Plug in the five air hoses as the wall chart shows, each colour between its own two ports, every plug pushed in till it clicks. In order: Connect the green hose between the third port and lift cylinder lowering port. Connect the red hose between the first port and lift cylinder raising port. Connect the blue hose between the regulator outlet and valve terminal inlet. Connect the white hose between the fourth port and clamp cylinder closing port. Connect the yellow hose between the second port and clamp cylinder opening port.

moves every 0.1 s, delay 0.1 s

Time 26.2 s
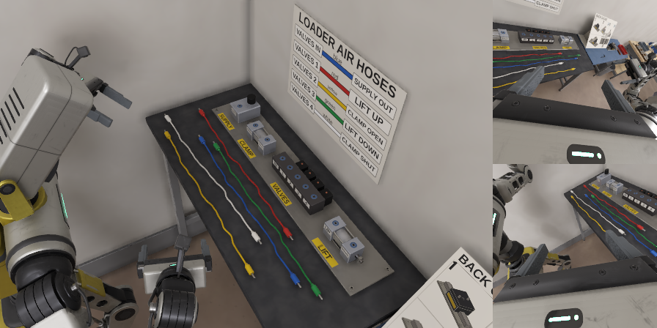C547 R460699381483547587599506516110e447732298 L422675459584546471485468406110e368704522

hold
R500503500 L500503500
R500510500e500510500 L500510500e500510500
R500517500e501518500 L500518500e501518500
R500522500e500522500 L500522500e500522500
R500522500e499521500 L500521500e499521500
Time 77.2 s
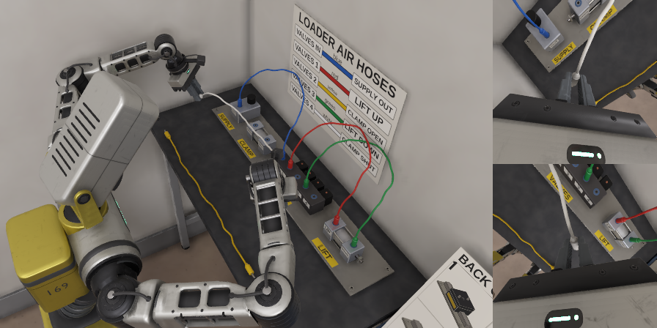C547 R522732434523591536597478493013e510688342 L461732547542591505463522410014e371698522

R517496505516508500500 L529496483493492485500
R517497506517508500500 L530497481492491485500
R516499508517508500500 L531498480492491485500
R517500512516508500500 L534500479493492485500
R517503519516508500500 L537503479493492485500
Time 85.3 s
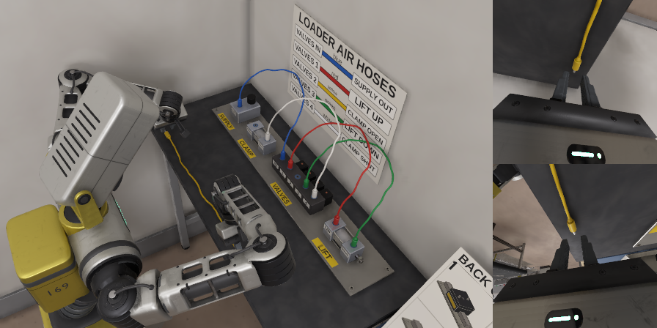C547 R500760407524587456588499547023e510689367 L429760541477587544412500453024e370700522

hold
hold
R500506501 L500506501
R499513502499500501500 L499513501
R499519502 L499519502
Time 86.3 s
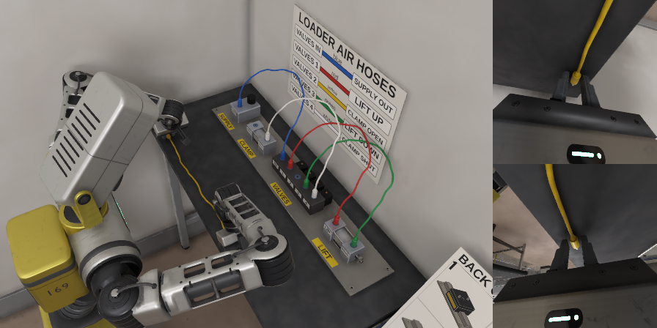C547 R500770407523586455588501547023e510695370 L428770542476586544412499453024e372702523

R500500500500500500476 L500501500500500499476
hold
hold
hold
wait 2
R500492502502501500500e499492499 L500493500499499499500
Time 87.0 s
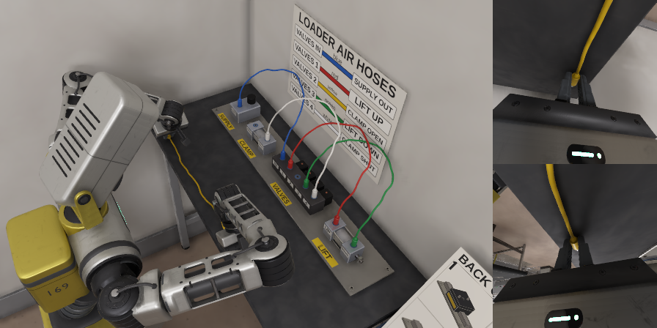C547 R500770407523586455588500547013e510695370 L428770542477587544412500453014e372702523

R500484503503502499500 L502484499498498498500
R501475504505504498500 L504475498497497495500
R502470506508506498500 L506471499497495493500
R503470508511508497500 L507471500495493490500
R504475509513510496500 L509474500494492488500
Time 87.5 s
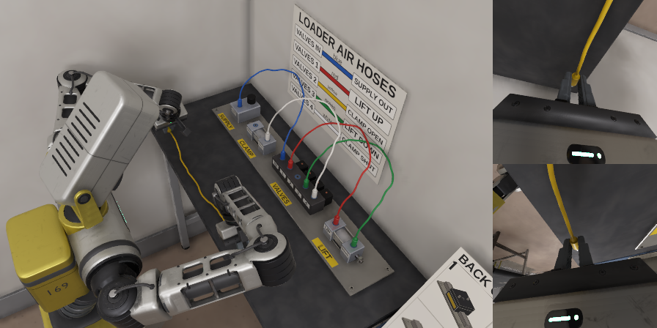C547 R500760409523589461591495541013e510689366 L430761541481590540414505449014e369701522

R504478509515511496500 L509477500493492487500
R504478510515511496500 L510478500493491487500
R505478510515510496500 L510478500493491486500
R506478510515510495500 L511479501494491486500
R508480512515511495500 L514480502494491486500
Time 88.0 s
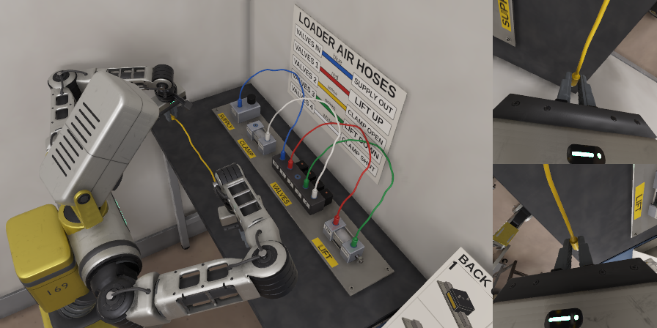C547 R502747415524595482596480519013e509683356 L435748541499596526426517435014e364700521

R511482514515511496500 L517482504493491487500
R516485517515511496500 L521485506493491487500
R519487519515511495500 L525487507493491486500
R520488519515510495500e499498495 L526489508493491486500
R520488519515510496500e499498495 L526488508494491486500
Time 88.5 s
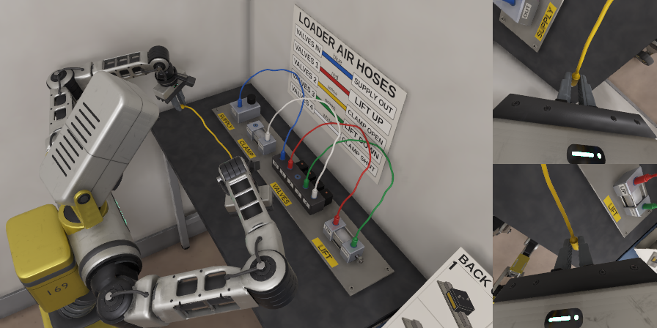C547 R509738423531595504595470492013e509681351 L445738544520597516444524421014e365699521

R520488519515511496500 L526488508494491486500
R520488519516511495500 L527488507493491486500
R518489520516510495500 L526489507493491486500
R517490520515510495500 L524490505494491486500
R513493520515511496500 L523493502494491486500
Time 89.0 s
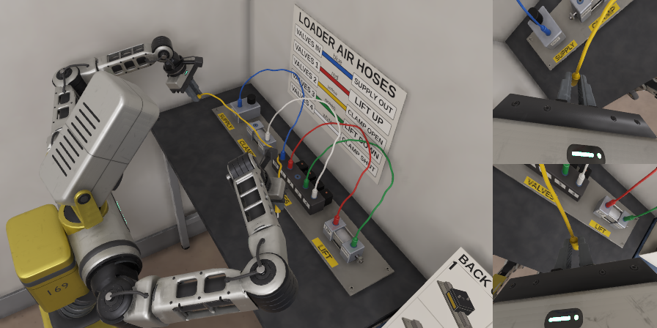C547 R520732433541588523588469464013e509681350 L459732548543590509466525409014e369698522

R510496520515511496500 L521495499493491486500
R508498520515511495500 L520497498493491486500
R507498521515510495500 L520498498493491486500
R508499523515510495500 L522500496494492486500
R509501527516511496500 L525501494494492486500e501500500
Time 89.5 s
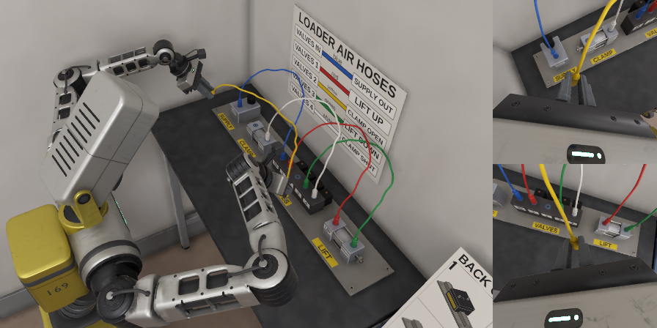C547 R526729445554576537576476439013e510683354 L471729548563577507488519403014e369700522

R509503531516511496500 L529503492493491486500
R510505534515511495500e499509530 L533504490493491486500
R510506536515511495500 L534506490494491487500
R510507536514510496500 L534507490494491487500
R511511533512508496500 L532512491495493489500
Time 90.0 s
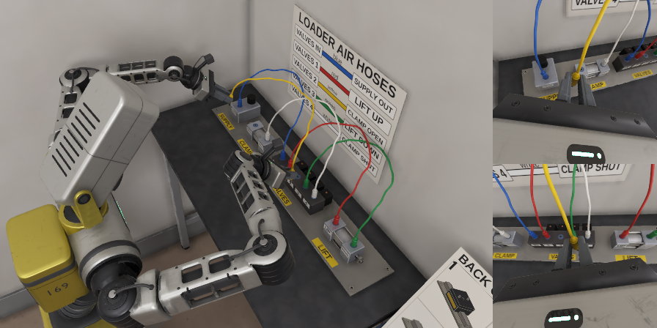C547 R531731462568559544559491420013e509689368 L488731544579560511508508401014e373700523

R512517529509506497500 L530517494496495492500
R512523524505503498500 L527523497498497495500
R512527520 L523527499
R510523515 L517523500
R507516510500500500500 L512515501
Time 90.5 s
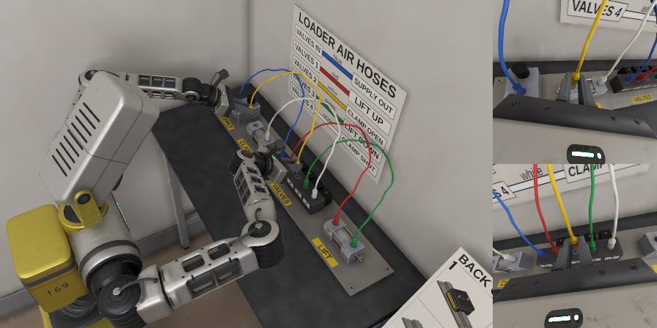C547 R537741477574550545551500414013e506699383 L504742541586550514517500401014e386703524

R503508504 L505507500
L501502500
hold
hold
hold
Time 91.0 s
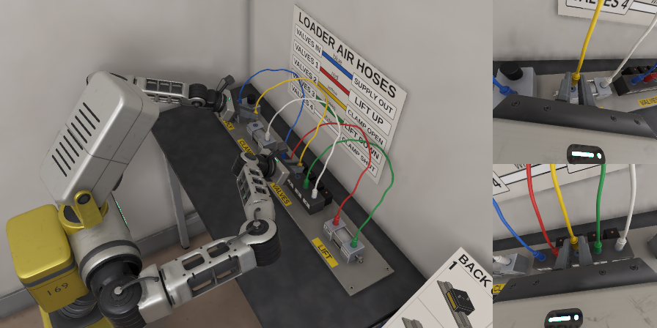C547 R538745480574550545551500414013e506702385 L507746541586550515517500401014e389704524

hold
hold
hold
hold
R500504501 L500503498499500499500
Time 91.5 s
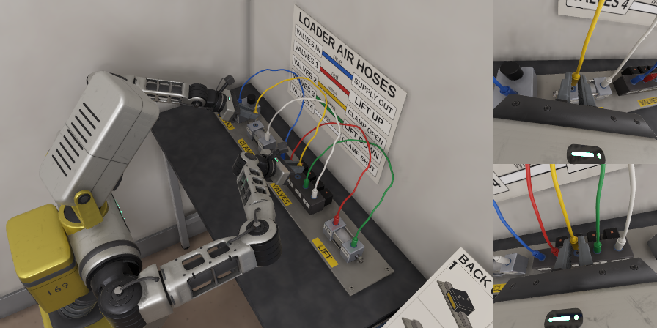C547 R539745480574550545551500414013e506702385 L507746541585550515517500401014e389704524

R499508503 L500506497
R499510503 L501509498
R500509501e499501501 L500509500
R500510500 L500511500
R499511500 L500512500
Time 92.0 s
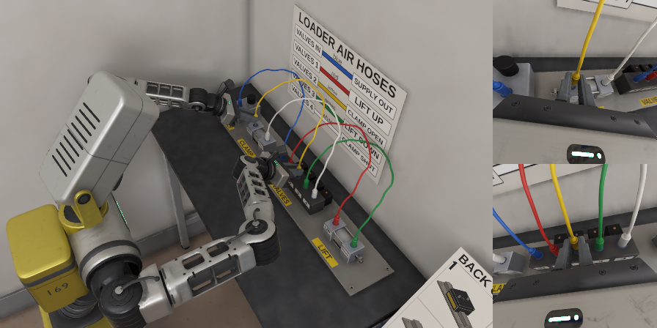C547 R538750481574550545551500414013e505704387 L507750540586549514517499401014e390705524

R500515500500500501500 L500515500
R501519500 L500519500500500502500e506501501
R501518500499500502500 L500519500499500503500e505501499
R501520501498500503500 L501521500e505502500
R501519501 Le506503499
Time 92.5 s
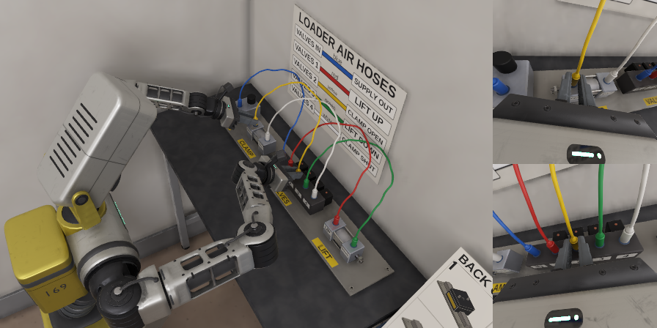C547 R538753480575548545551501414013e505706387 L507752540587547514517499401014e391707524

R501516500 L500515500
R501511500 L500510500
R501505500498500502500 L500505500499500503500
R500501500 L500501500
R500499500 L500498500
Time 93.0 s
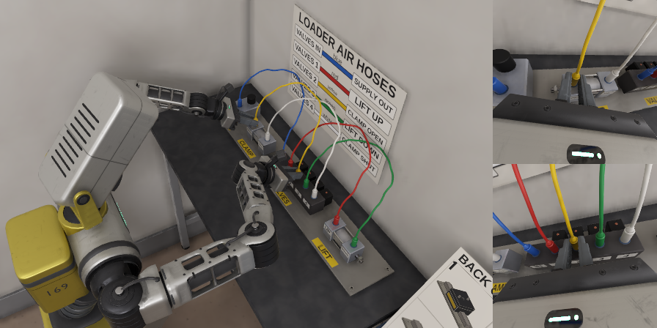C547 R538753481575549545551500414013e505707387 L507753540586548514517499401014e391707524

R500498500500500501500 L500498500500500501500
hold
hold
R500498500500500500510 L499498500500500499510
hold
hold
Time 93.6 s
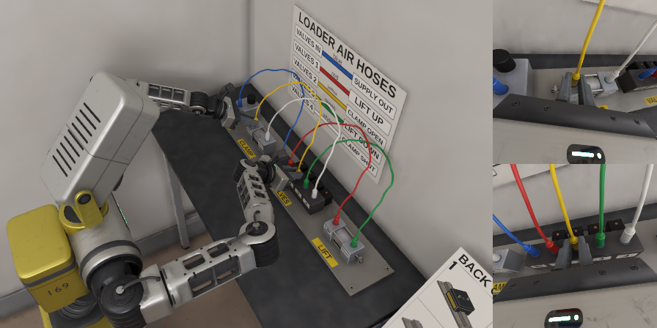C547 R538753481574550545551501414018e505706387 L507753540586549514516499401021e391706524

hold
R497499498 L497499499
R492495495 L491494498
R485488491 L483488497
R478482486 L474482496
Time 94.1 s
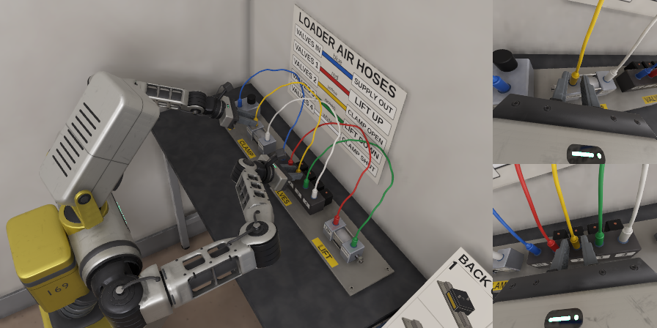C547 R537751480574550545551501414023e505705386 L505751540586549514517499401024e388706524

R472477483500500500524e503481491 L467478495500500501524
R469474482 L464474494
R468473482500500500538 L464473494500500500528
R468472481 L464473494
R472475483 L468476494
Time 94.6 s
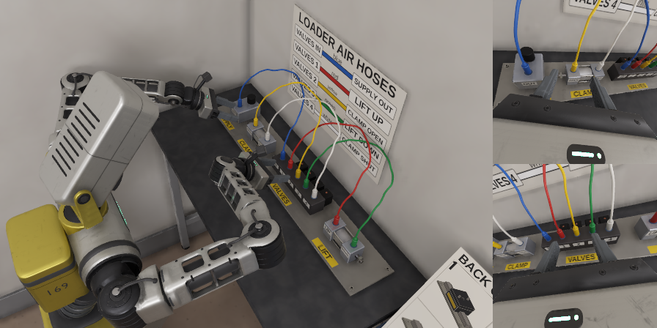C547 R522739471574550545552501414066e507696380 L488739537586549515517499401066e369704522

R479481487 L476481495
R489490493 L486489497
R496496498
hold
hold
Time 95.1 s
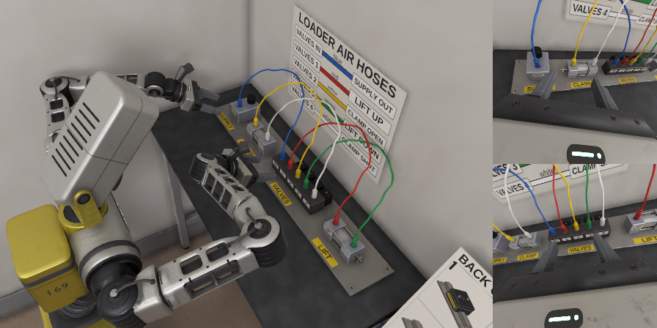C547 R512730465574550545552501414066e507691378 L477730535586549515517500401066e358705519

R500500500
hold
hold
hold
hold
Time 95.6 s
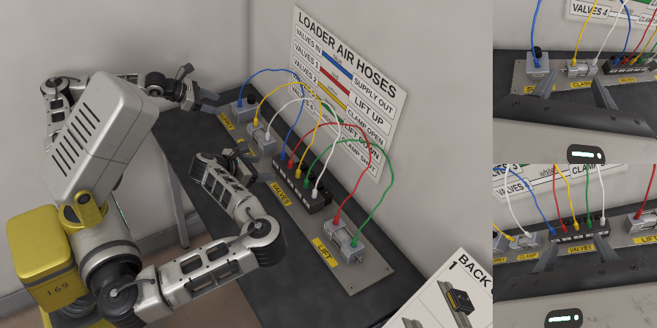C547 R512730465574550545552501414066e507691378 L477730535586549514517499401066e358705519

hold
hold
hold
hold
hold
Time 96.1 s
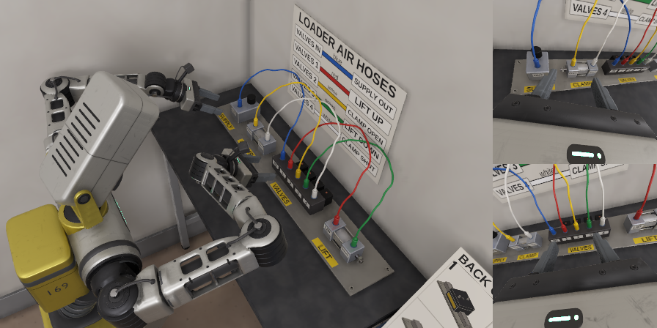C547 R512730465574550545552501414066e507691378 L477730535586549514517499401066e358705519

done
